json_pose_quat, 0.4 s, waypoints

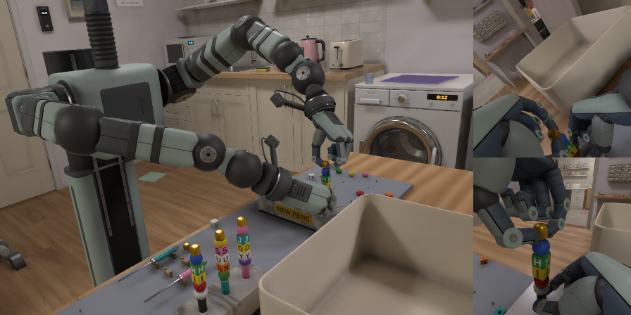R 663 93 68, -6 74 -67, 100 8 0, 2, tips 12 28 105, 13 49 105, 6 37 56, -8 35 50. L 663 96 140, -5 -25 -97, -99 17 1, 1, tips 14 -28 89, 18 -47 91, 5 -37 59, -8 -34 52. Base. Camera 1002 -510 410, -66 68 -32, 74 67 -8
{"right": {"position": [0.663, 0.093, 0.068], "rotation": [0.299, -0.619, -0.671, -0.278], "gripper": 0.002, "thumb": [0.012, 0.028, 0.105], "index": [0.013, 0.049, 0.105], "middle": [0.006, 0.037, 0.056], "ring": [-0.008, 0.035, 0.050]}, "left": {"position": [0.663, 0.096, 0.140], "rotation": [0.103, 0.639, -0.758, 0.080], "gripper": 0.001, "thumb": [0.014, -0.028, 0.089], "index": [0.018, -0.047, 0.091], "middle": [0.005, -0.037, 0.059], "ring": [-0.008, -0.034, 0.052]}, "base": [0.000, 0.000, 0.000]}

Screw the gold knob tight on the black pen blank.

{"right": {"position": [0.663, 0.093, 0.067], "gripper": 0.000, "thumb": [0.013, 0.033, 0.103], "index": [0.014, 0.044, 0.104], "middle": [0.006, 0.036, 0.057], "ring": [-0.008, 0.035, 0.049]}, "left": {"position": [0.663, 0.095, 0.140], "rotation": [0.126, 0.375, -0.917, 0.047], "gripper": 0.000, "thumb": [0.015, -0.035, 0.087], "index": [0.018, -0.041, 0.088], "middle": [0.005, -0.037, 0.056], "ring": [-0.008, -0.034, 0.050]}}
